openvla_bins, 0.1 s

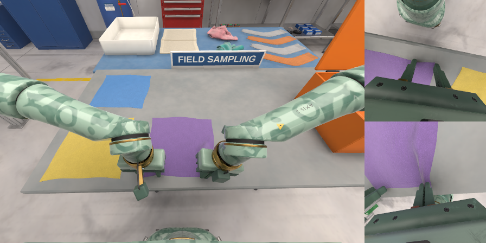R 70 164 445, -26 59 76, 97 18 19, 2. L -101 161 449, 1 62 79, -100 -1 1, 44. Base. Head 0 52. Camera 468, 0 -62 -78

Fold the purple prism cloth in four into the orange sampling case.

128 128 128 128 128 128 0 130 128 128 128 128 128 102 128 128 128 128 128
